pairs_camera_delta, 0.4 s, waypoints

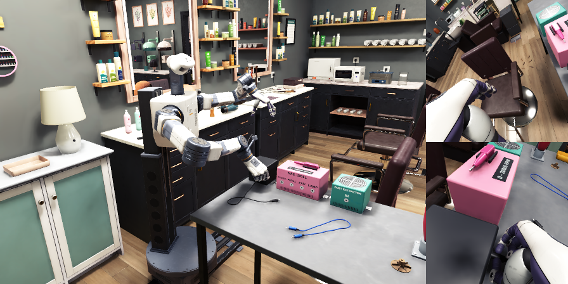R 239 184 1480, 17 74 65, 72 36 -59, 2, tips 16 34 106, 18 56 109, 6 45 62, -10 43 56, -22 42 51. L 286 -155 1712, 3 95 32, -96 -5 26, 96, tips 15 12 123, 21 -106 124, 4 -106 125, -13 -107 122, -28 -104 102. Camera 693, -3 -95 -32

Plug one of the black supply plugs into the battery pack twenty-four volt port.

R: position x=+0 y=+1 z=+0 rotation rx=+0.0 ry=+0.0 rz=+0.1 grip=+13 thumb thumb_x=+1 thumb_y=-7 thumb_z=+0 index index_x=-1 index_y=+11 index_z=-2 middle middle_x=+0 middle_y=-2 middle_z=+8 ring ring_x=+0 ring_y=-2 ring_z=+5 little little_x=+0 little_y=-1 little_z=+4 | L: position x=+0 y=+0 z=+0 rotation rx=+0.0 ry=-0.1 rz=+0.0
